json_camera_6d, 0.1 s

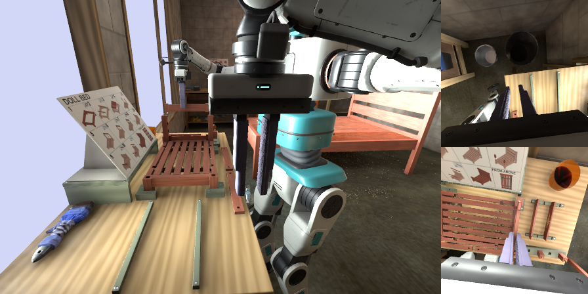R -183 -206 1006, -1 94 35, -7 -35 93, 7. L 48 61 322, -1 93 36, -100 3 -9, 24. Base. Camera 425, 1 -93 -36
{"right": {"position": [-0.183, -0.206, 1.006], "rotation": [-0.997, 0.018, -0.070, -0.072, -0.354, 0.932], "gripper": 0.007}, "left": {"position": [0.048, 0.061, 0.322], "rotation": [0.090, 0.360, -0.929, -0.996, 0.027, -0.086], "gripper": 0.024}, "base": [0.000, 0.000, 0.000]}

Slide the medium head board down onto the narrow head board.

{"right": {"position": [-0.183, -0.202, 1.008], "rotation": [-0.997, 0.018, -0.070, -0.072, -0.354, 0.932], "gripper": 0.000}, "left": {"position": [0.048, 0.061, 0.322], "rotation": [0.090, 0.360, -0.929, -0.996, 0.027, -0.086], "gripper": 0.024}, "base": [0.000, 0.000, 0.000]}
